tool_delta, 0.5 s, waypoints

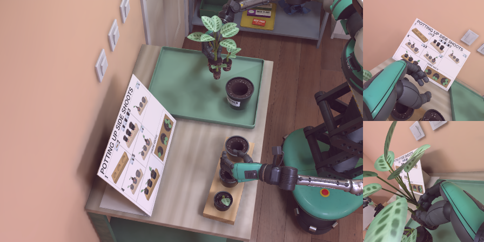R 88 1375 1267, 15 37 -92, -99 0 -16, 8, tips 16 35 125, 24 57 125, 6 58 125, -10 43 55, -22 42 51. L 122 1379 817, -37 41 84, 92 3 39, 20, tips 15 -29 124, 24 -65 125, 6 -65 126, -10 -40 66, -21 -39 60. Base. Camera 1561, -3 82 57, 100 3 0

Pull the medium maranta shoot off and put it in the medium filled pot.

R500500500500500500492t503520493i498491497m499491495r500500500l501499501 L548536613496501501499t500501500i500501500m500499500r500500500l500500500 B500500500
